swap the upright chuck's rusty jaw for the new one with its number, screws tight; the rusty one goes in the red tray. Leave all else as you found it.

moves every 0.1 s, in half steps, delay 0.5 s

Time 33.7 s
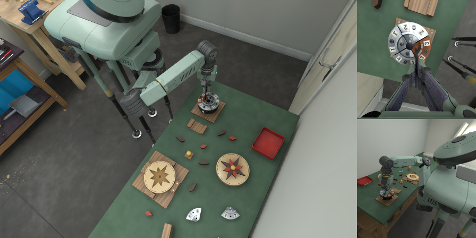C561 R515718412501600500403501523004e440672361

R469500474500388502500e446492509
R475502469498388500500e451498508
R482500465498386501500e459498506
R489500462498388501500e465492510
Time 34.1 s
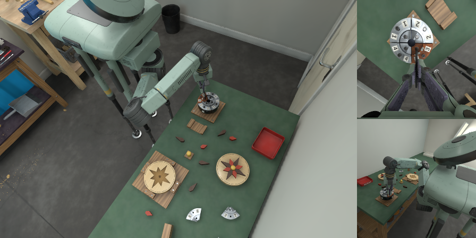C561 R508718411501600501409501458004e439683357

R498500460498388501500e468488511
R506500460498388500500e480492507
R514500462498388500500e496500501
R521500466498388500500e504494501
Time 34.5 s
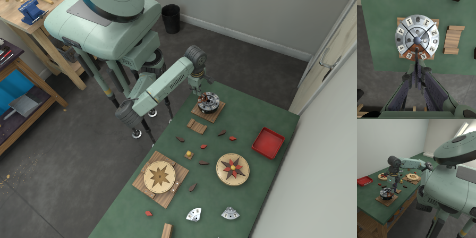C561 R502718405500600501468501405004e429683358

R526500471499388498500e513500497
R531500477499388498500e522500495
R535500484499388498500e533502494
R539500491498388500500e539504491
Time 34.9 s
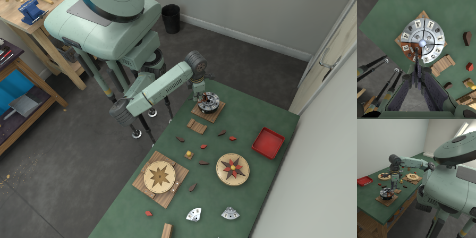C561 R503718397499600501546501411004e425682359

R542500498500386500500e541498494
R540500506500388498500e540500496
R536500513500390498500e536498497
R532500520500390498500e540504496
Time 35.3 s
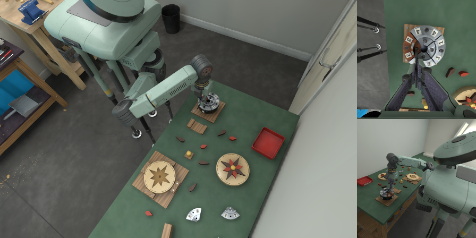C561 R509718392499600500596501471004e430682358

R528500528500390498500e538500497
R523500533500388498500e538506497
R516500537500388498500e531502500
R507500537500392498500e532516496
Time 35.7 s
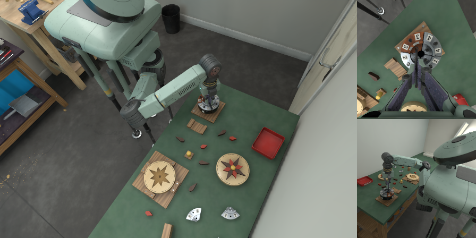C561 R518718392499600499586501550004e439682357

R500500531500410498500e531526493
R498500524500432500500e527528492
R499496514502462500500
R499492504502490500500
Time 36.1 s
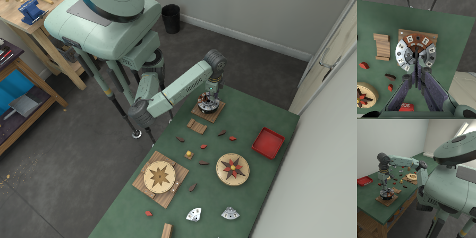C561 R522718399500600499524501597004e447682357

R502492490502528500500
R503494478500562500500
R500498467500592500500e457456514
R491500461500610500500
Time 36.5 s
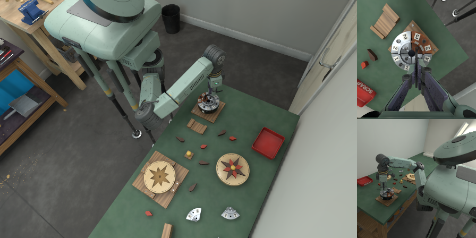C561 R522718404501600499474501596004e452686356

R483500461500616500500e447464516
R476498463500622500500
R470498470500620500500e444472517
R462500478500620500500e444480517
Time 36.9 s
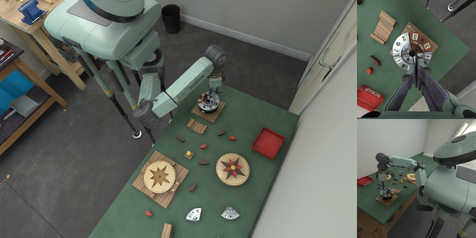C561 R523717400500600499512501599004e448681357

R460500488500620500500e452496511
R458500496500622500500e454498511
R457500506500622500500e456496512
R459500515500620500500e462498511
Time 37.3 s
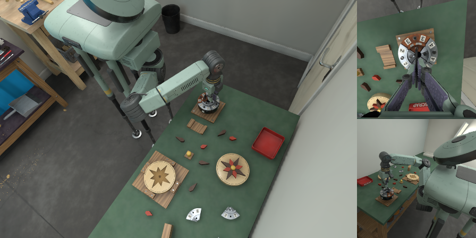C561 R518717393500600500583501556004e436674361

R466500520502616500500e474504506
R473500526502614500500e484510500
R478500532502614500500e492504500
R483500537502612500500e500504498
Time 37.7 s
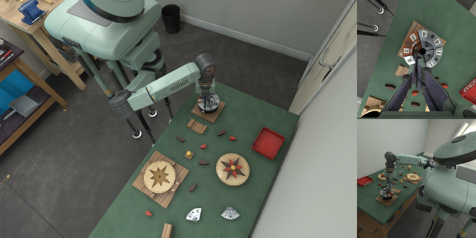C561 R509717392500600499596500473004e425673363

R492500539500612500500e506494501
R500502539500608500500e516492500
R509500537502610500500e520484501
R516498535502612500500e529486499
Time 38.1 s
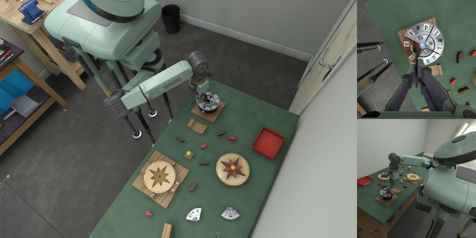C561 R503717397500600500545500411004e421674364

R523500533502616500500e540492496
R528500530500616498500e546498491
R534500521500616498500e550500490
R538500514500616500500e557510485
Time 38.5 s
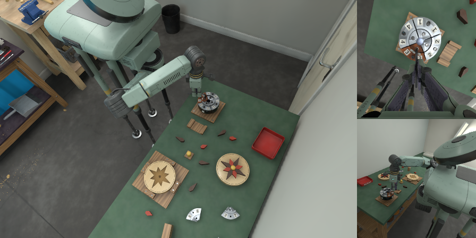C561 R503717405500600500468500405004e423672364

R538500505502610500500e552512488
R533500500500594498500e538506495
R522500495500566498500e516492504
R511502497500534500500e505490505
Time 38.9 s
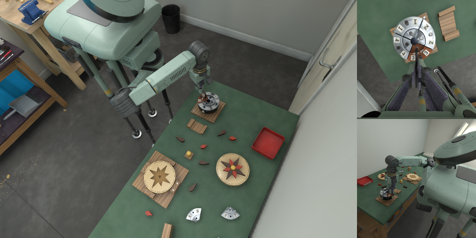C561 R508717411501600500408501461004e433670363

R504502499e501494502
R500504500e500502500
R500504500e500502500
R500506500e500502500
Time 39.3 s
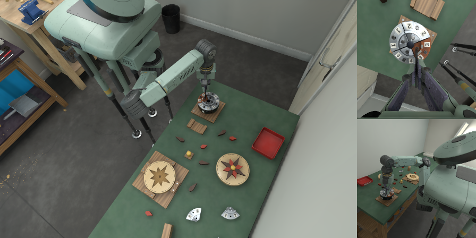C561 R515717411501600500403501525004e441671362

Re500502498
R500504500
hold
hold
